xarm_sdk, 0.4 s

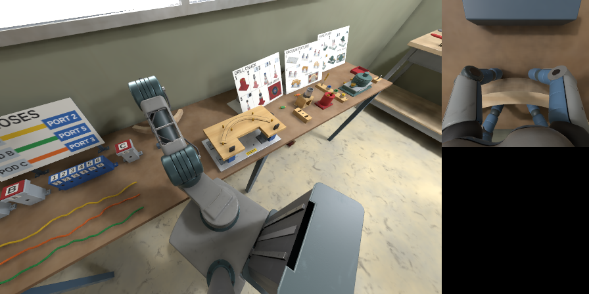R 657 -211 839, 0 0 -100, 94 35 0, 77, tips 0 -48 158, 48 0 158, 0 48 158, -47 0 158. Base. Head -55 55. Camera -19 104 1545, 33 -47 -82, -82 -57 0
arm.set_servo_cartesian([656.8, -211.3, 838.8, 179.9, -0.1, 110.5])
arm.set_gripper_position(407)
arm.move_thumb(0.0, -47.9, 158.0)
arm.move_index(47.7, 0.0, 157.6)
arm.move_middle(0.0, 47.9, 157.7)
arm.move_ring(-47.2, 0.0, 157.7)
base.move(0.0, 0.0, 0.0)
head.move(-55.0, 55.2)

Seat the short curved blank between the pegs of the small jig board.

arm.set_servo_cartesian([656.7, -211.1, 839.0, 179.8, -0.1, 110.5])
arm.set_gripper_position(261)
arm.move_thumb(0.0, -36.6, 157.7)
arm.move_index(34.7, 0.0, 157.7)
arm.move_middle(0.0, 32.8, 157.7)
arm.move_ring(-34.2, 0.0, 157.8)
